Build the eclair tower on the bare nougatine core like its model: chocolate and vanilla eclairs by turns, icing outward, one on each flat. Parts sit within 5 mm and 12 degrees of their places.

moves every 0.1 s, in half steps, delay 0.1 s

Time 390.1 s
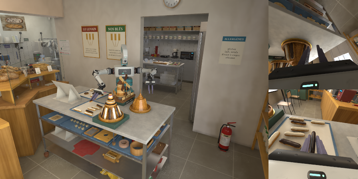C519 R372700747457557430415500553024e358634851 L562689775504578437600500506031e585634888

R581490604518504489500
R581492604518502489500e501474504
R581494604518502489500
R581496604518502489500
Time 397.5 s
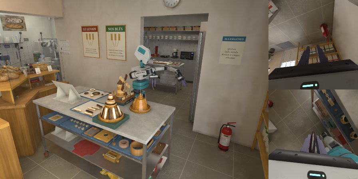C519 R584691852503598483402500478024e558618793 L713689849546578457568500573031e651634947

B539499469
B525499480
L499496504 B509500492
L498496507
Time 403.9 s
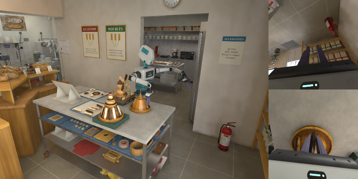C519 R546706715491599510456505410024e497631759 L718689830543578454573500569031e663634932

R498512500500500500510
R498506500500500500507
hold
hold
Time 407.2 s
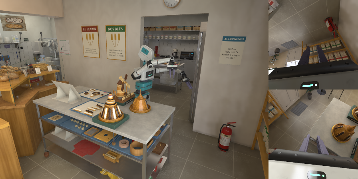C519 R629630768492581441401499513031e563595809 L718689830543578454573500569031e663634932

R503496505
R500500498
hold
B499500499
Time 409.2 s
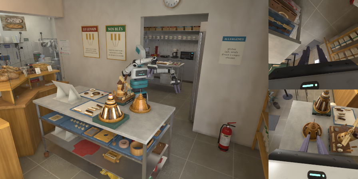C519 R552629765465579450417500556031e509595830 L658689781519578440595500531031e652634897

hold
hold
hold
R477506491503500497507
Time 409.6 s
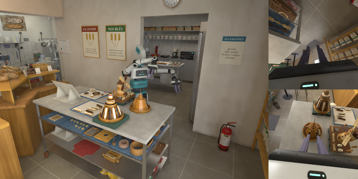C519 R552629765465579450417500556031e509595830 L658689781519578440595500530031e652634897

R452510481507498494500
R426514473511496493500
R410518466512496491500
R396522461514496490500
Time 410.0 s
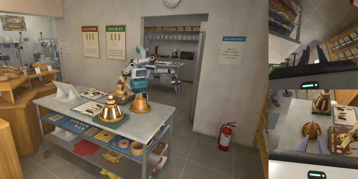C519 R540632761469583453416500555038e491591823 L658689781519578440595500530031e652634897

R389522457517496492500
R386522455515494492500
R386522455513494493500
R386520455511494493500
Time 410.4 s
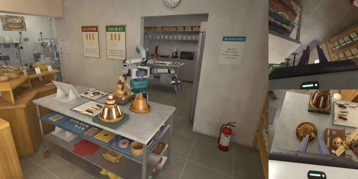C519 R515636751477589462414500551038e467593817 L658689781519578440595500530031e652634897

R386520453511494493500
R386522453509492496500e427522497
R385520451508492498500
R385518451506492499500
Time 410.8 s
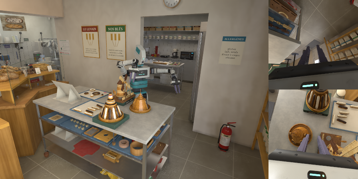C519 R490641741483593468411500547038e451599816 L658689781519578440595500530031e652634897

R385522451504492499500
R385524450500492500500
R387524449498494500500
R387528451496494501500
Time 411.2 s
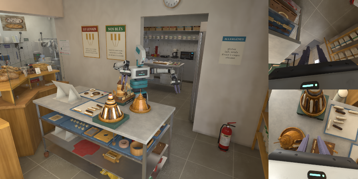C519 R465646731486594469409500541038e441606815 L658689781519578440595500530031e652634897

R387536451495494503500
R390544452493494504500
R394552453491496504500
R402566460487500505500
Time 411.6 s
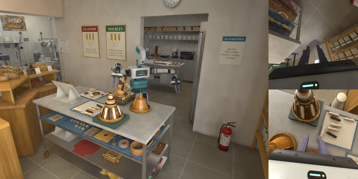C519 R441655720486593465407500537038e434613815 L658689781519578440595500530031e652634897

R410580466485506508500
R424596473483510508500
R438606480481512509500
R450614487481514509500e453558519
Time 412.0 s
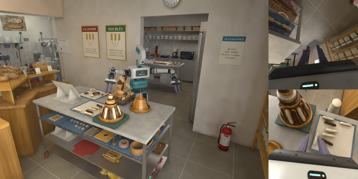C519 R422673714479587456409499542038e423624818 L658689781519578440595500530031e652634897

R461614491483516506500
R471606491485514506500
R479594491489510507500
R483572490493506504500e505532488
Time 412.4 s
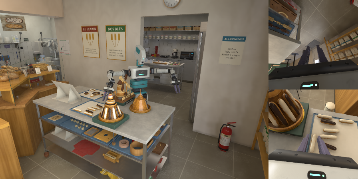C519 R414697711470580449414500551038e420633818 L658689781519578440595500530031e652634897

R489552488496504501500e508530490
R492528494e506516492
hold
hold
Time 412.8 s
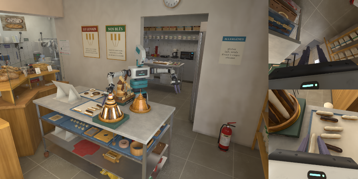C519 R411707710467579448416500554038e421637817 L658689781519578440595500530031e652634897

hold
hold
R507500513500502500500
R512498524500506500500
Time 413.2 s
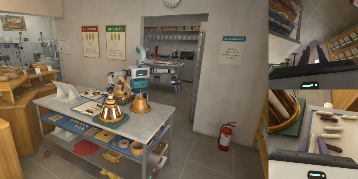C519 R412707710467579448416500554038e420637818 L658689781519578440595500530031e652634897

R507498521
hold
hold
hold
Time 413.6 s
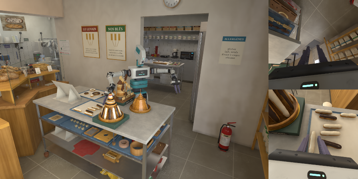C519 R413707713466579449417500556038e419637819 L658689781519578440595500530031e652634897

hold
R497518495
R492536492500502500496
R492538492
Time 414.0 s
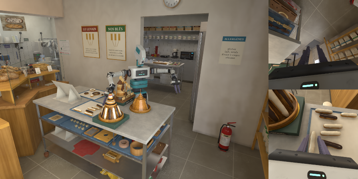C519 R412710712466579449417500556038e420638818 L658689781519578440595500530031e652634897

R497530495
R499518496
R500512498
R500506498500500500496
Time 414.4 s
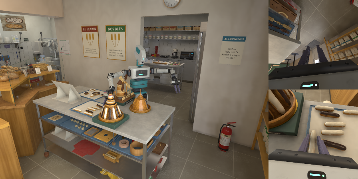C519 R412715711466579449417500556034e422640816 L658689781519578440595500530031e652634897

hold
R500500500500500500496
hold
R500502500500500500496
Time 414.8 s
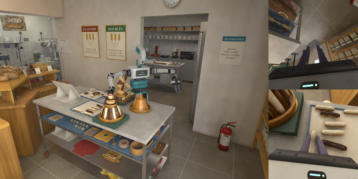C519 R412715711466579449417500556027e422640816 L658689781519578440595500530031e652634897

hold
R500498500500500502496
R500482502
R500462502500500500496
R497436503501498498500
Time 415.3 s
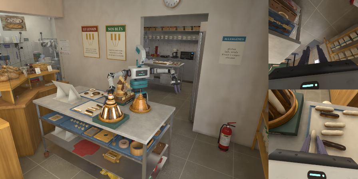C519 R412712711465579449417500556025e421639817 L658689781519578440595500530031e652634897

R493416506505496497500
R489396515509494494496
R487380524511492493500e484462518
R488374528513492493500
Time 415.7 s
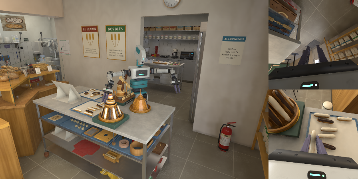C519 R410690715470583452415500552024e417632821 L658689781519578440595500530031e652634897

R492374529515492492500
R501374529515490492500
R509372529511492495500
R522374530510494498500
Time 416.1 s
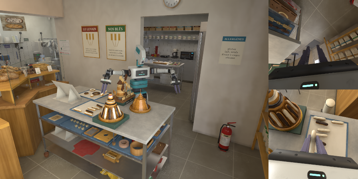C519 R409662721479588459411500546024e420623821 L658689781519578440595500530031e652634897

R534376529508496498500
R548380528
R560388527e543438498
R575398529
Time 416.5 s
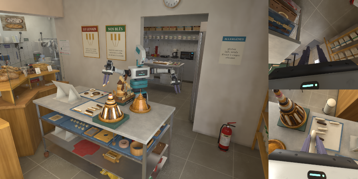C519 R419636727481590461410500544024e428611820 L658689781519578440595500530031e652634897

R588408532497504503500
R599422534495506503500
R606436538495506503500
R611452543495504503500
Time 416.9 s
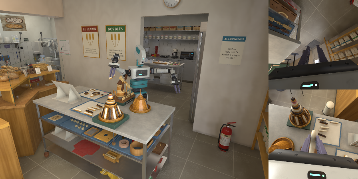C519 R440618735477588459412499548024e435602821 L658689781519578440595500530031e652634897

R615466549492504502500
R615482552492504502500e522468513
R616494556495506503500e528464516
R615506561495506503500e531462517
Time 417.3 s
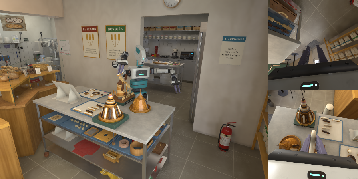C519 R465613746472585454414500551024e440595823 L658689781519578440595500530031e652634897

R614516563495504503500e534468512
R610524564496502501500e539470509
R610528564496502501500e548466513
R609534566496504501500e556470509
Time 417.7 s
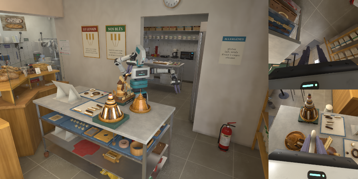C519 R490618760469581451415500553024e449588826 L658689781519578440595500530031e652634897

R605536567497504503500e563478503
R598538565e566476511
R588538559498502500500e566474519
R571532549498502500500e557482513
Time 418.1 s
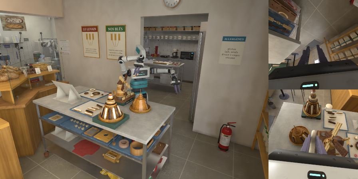C519 R511626774466579449417499555024e463582829 L658689781519578440595500530031e652634897

R552524537498502500500e545492506
R529514518
hold
R500500500
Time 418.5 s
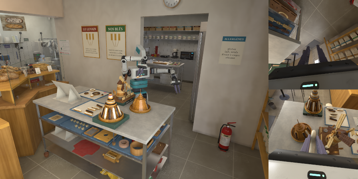C519 R519629778465579449417500556024e469581829 L658689781519578440595500530031e652634897

hold
B500500501
B501500507
B502500518
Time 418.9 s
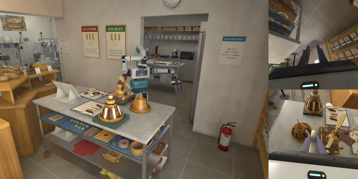C519 R520629778466579449417500555024e470581829 L659689782519578440595500531031e652634898

B503500531
R504500501 L503500503 B504500544
L503500503 B505500555
L502500501 B506500563
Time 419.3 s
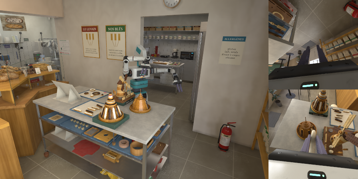C519 R537629778472579445411500545024e482581822 L675689800527578443590500543031e654634913

B507501569
R502500500 L500500502 B508501573
B508501575
B507500574
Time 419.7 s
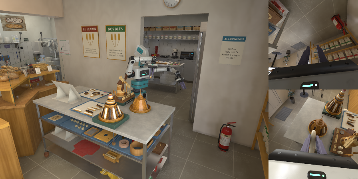C519 R569629782485579440403500524024e504581813 L698689834539578450579500561031e652634940

B506500571
B506500566
B506501558
B505500549
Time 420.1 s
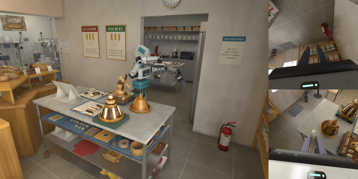C519 R595629792497579438400500504024e526581810 L711689869548578459565500576031e645634964

R498500499 L500500498 B504500538
L499500496 B502500525
B501500512
R498500499 L499500496
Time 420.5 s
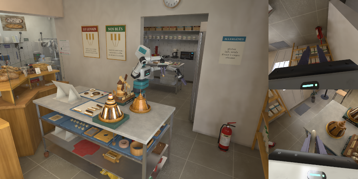C519 R605629798502579438400500496024e535581809 L715689883551578463559500581031e641634972

hold
hold
hold
R497514486508490500500
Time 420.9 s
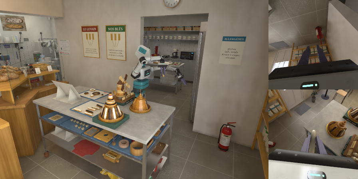C519 R605629798502579438400500496024e534581809 L715689883551578463559500581031e641634972

R490530467519480502500
R482546449530470505500
R478554444535462508500
R475562438537458510500
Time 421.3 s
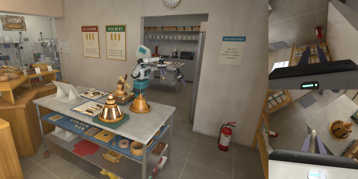C519 R601638788511589457403499474024e524589793 L715689883551578463559500581031e641634972

R470568435536456514500
R468574434535456516500
R464576435529456518500
R460578436525454517500
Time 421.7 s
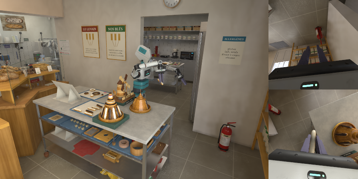C519 R594654774510598485417500444024e514605780 L715689883551578463559500581031e641634972

R456580439521454518500 L500500500
R450582438517456519500e491540481
R446578437515456519500
R441570436513454521500
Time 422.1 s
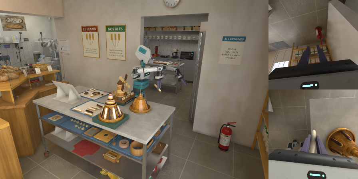C519 R583672760498600502440500420024e512615775 L715689883551578463558500581031e641634972

R437562433512452526500
R434554430511452528500
R431546428510452533500
R428544425508452535500
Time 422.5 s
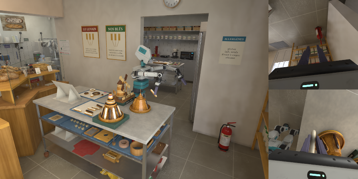C519 R569684745475597507472500404024e518621774 L715689883551578463558500581031e641634972

R428544425505454536500
R432548430502460533500
R441550442500466527500e519518502
R456546461498476517500e503514497
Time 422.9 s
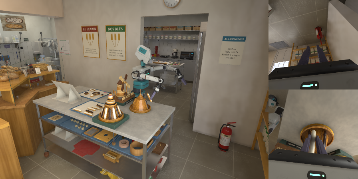C519 R554695730452588500501501400024e526627774 L715689883551578463558500581031e641634972

R472540478498488509500
R486524491
R495508497500498500500
hold
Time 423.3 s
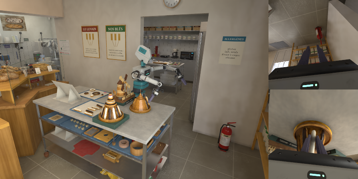C519 R550701727449586496507500400024e525629773 L715689883551578463558500581031e641634972

hold
hold
R500516502504498501500
R499532502508498500500
R496536501506498501500
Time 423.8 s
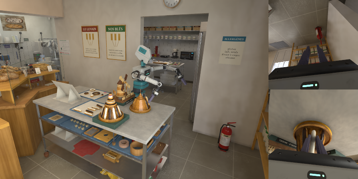C519 R550703728449586498508502400024e526631773 L715689883551578463558500581031e641634972

R496530499
R496520501
R496512501500500500510
R498506500500500500508
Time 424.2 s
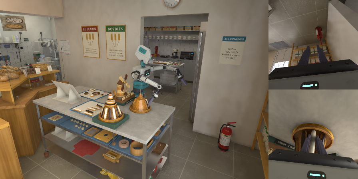C519 R549708728448586499509504400024e526633773 L715689883551578463558500581031e641634972

hold
hold
hold
hold
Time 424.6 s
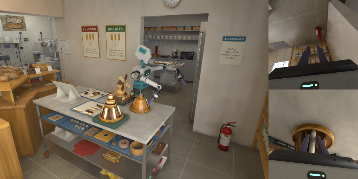C519 R549709728448586499509504400032e526633773 L715689883551578463558500581031e641634972

hold
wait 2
R508486500 L482490484
R519470502 L461478464
R532452507498500500500 L442466448
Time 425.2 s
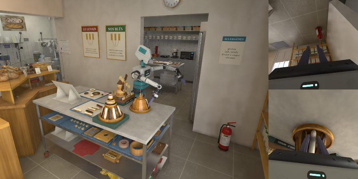C519 R551706728448586499509504400032e528632774 L711687879551578463559500581031e641633971

R539442517496502501500 L432460438
R538444555496502499500 L421456429
R532454591494502499500 L416454426
R522464610 L417454427
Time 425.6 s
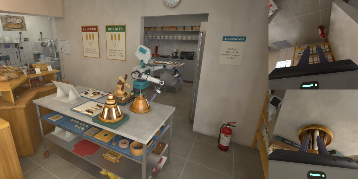C519 R559694739449586496508500400032e527625775 L694677864551578463558500581031e642627962

R518472617e478468501 L426458433e497464445
R514478620e484472504 L439466445
R511478621e493476506 L453476460
R509478621 L474486477
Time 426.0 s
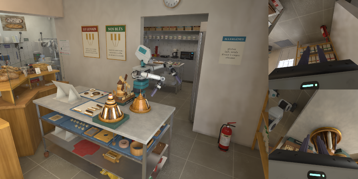C519 R562689764449586495508499400032e523619775 L680670852551578463558500581031e641621952

R509476621
R509474621
R509472621
R509470621e529472520
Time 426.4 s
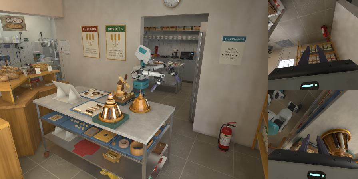C519 R564683790449586495508499400032e526615778 L679669851551578463558500581031e641620951

R507470622e535468525
R507472622e540468529
R509472621e545470534
R511472621e551470541
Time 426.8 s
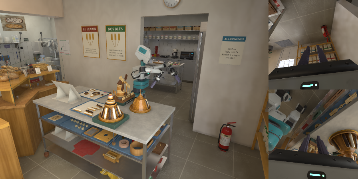C519 R566677816449586495508499400032e535607784 L679669851551578463558500581031e641620951

R511474621e552470547
R511478615e551472551
R511480606
R511484588
